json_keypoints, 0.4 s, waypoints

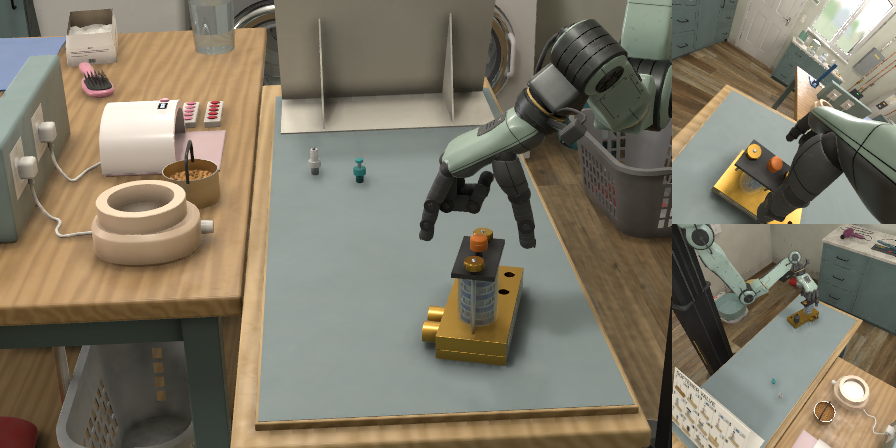R 521 284 167, 1 0 -100, 87 -50 1, 75, tips 20 -8 148, 20 119 150, 8 53 90, -13 48 79. Base. Camera 1059 1447 808, -26 -86 -44, -95 31 -3
{"arm": {"points": [520.1, 284.4, 287.3, 480.0, 307.8, 166.9, 562.5, 260.4, 167.8], "thumb": [19.6, -8.4, 148.4], "index": [19.7, 119.2, 149.5], "middle": [8.1, 52.6, 89.5], "ring": [-13.5, 48.3, 79.3]}, "base": [0.0, 0.0, 0.000]}

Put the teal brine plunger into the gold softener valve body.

{"arm": {"points": [506.8, 202.6, 289.2, 477.8, 219.6, 168.9, 537.9, 185.0, 169.5], "thumb": [19.6, 10.0, 148.8], "index": [19.7, 100.5, 150.1], "middle": [8.1, 52.6, 89.6], "ring": [-13.5, 48.8, 78.7]}, "base": [0.8, 0.0, 0.000]}
